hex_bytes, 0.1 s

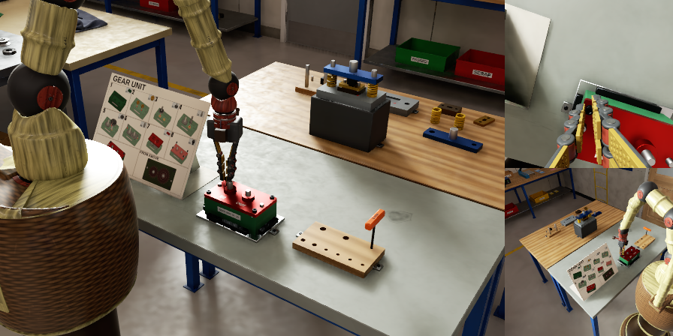R -74 881 1498, 1 100 1, 96 0 -27, 10. Base. Camera 981, 0 50 87, 100 0 0

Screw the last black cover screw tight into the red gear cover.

7FC7F48008048038A0D00800800800
